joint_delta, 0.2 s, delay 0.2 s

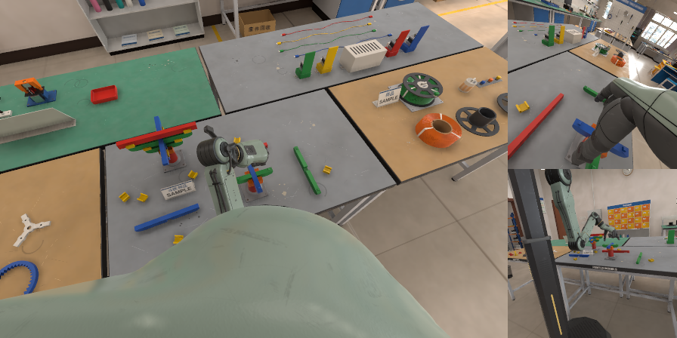R joints -28 4 122 -39 -105 72, 532 102 175, 21 10 -97, 54 -84 3, 81, tips 20 -11 148, 20 125 149, 8 53 90, -14 48 80. Torso joints 726. Base. Head 10 60. Camera 96 12 870, 49 9 -87, 17 -98 0

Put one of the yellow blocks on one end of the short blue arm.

R576500498641613412473t499520501i499483502m500500500r500500499 B500500500
